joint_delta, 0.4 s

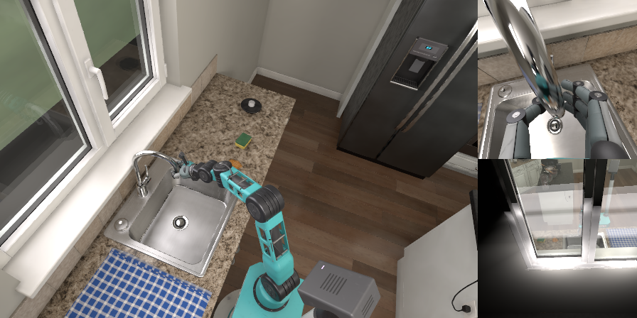R joints 31 23 98 -16 8 81, 603 -250 246, 78 -15 -61, -20 -98 -1, 12, tips 0 -15 121, 19 13 122, 0 13 122, -19 15 123. Camera 182 428 1364, 13 -60 -79, -93 -35 12

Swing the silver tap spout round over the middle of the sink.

R442464556554472525499t500501500i500501501m500501501r500497499
